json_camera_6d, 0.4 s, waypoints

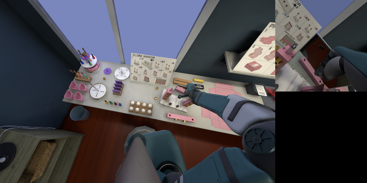R 370 5 706, 13 36 93, 31 -90 30, 0, tips 16 38 124, 24 53 125, 6 53 125. Base. Head 80 67. Camera 913, 0 -39 -92
{"arm": {"position": [0.370, 0.005, 0.706], "rotation": [-0.942, -0.247, 0.227, 0.309, -0.902, 0.302], "gripper": 0.000, "thumb": [0.016, 0.038, 0.124], "index": [0.024, 0.053, 0.125], "middle": [0.006, 0.053, 0.125]}, "base": [0.000, 0.000, 0.000], "head": [1.398, 1.169]}

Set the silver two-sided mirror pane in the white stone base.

{"arm": {"position": [0.370, 0.033, 0.772], "rotation": [-0.942, -0.247, 0.228, 0.310, -0.902, 0.301], "gripper": 0.000, "thumb": [0.017, 0.056, 0.117], "index": [0.021, 0.044, 0.122], "middle": [0.006, 0.045, 0.121]}, "base": [0.000, 0.000, 0.000], "head": [1.397, 1.169]}
